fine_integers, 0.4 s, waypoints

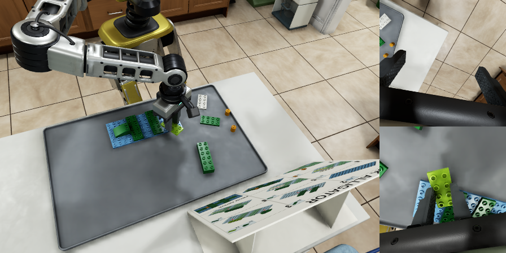R 429 -163 62, 0 0 -100, 29 -96 0, 24. L 348 247 330, 0 0 -100, 0 100 0, 110. Base. Camera 834 -446 711, -45 40 -80, 59 80 6
42862,-16263,6244,31073,4534,-25,2449,34758,24690,33050,20,-31386,-20,11000,0,0,0

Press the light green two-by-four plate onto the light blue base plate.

39384,-14877,5983,27893,14398,12,39,34780,24690,33044,21,-31387,-21,11000,-6,2,0
